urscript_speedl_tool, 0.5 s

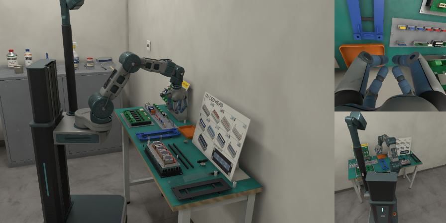R 83 658 1764, 8 97 25, 32 -26 91, 19, tips 0 -19 157, 19 0 158, 0 19 158, -19 0 158. Base. Camera 792, 1 36 93, 100 -3 0

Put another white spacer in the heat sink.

speedl(in_tool([-0.028, 0.160, 0.072, -0.09, 0.04, -0.24]), a=5)
rq_move(224)
set_thumb([0.000, 0.000, 0.000])
set_index([0.000, 0.000, 0.000])
set_middle([0.000, 0.000, 0.000])
set_ring([0.000, 0.000, 0.000])
set_base([0.000, 0.000, 0.000])
